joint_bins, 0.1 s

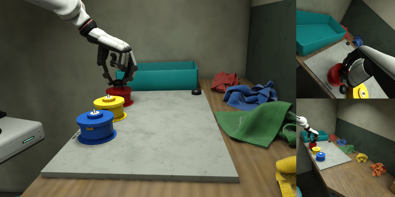R joints -39 -9 124 -16 34 3, 450 324 907, 0 1 -100, 85 53 0, 31, tips 20 39 176, 34 90 178, 9 92 178, -15 61 79, -31 60 72. Torso joints 355. Base. Camera 898 -397 1095, -40 87 -30, 92 40 -5

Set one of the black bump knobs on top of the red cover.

121 129 127 99 137 167 30 128 128 128 128 128 128 128 128 128 128 128 128 128 128 128 128 128 128 128
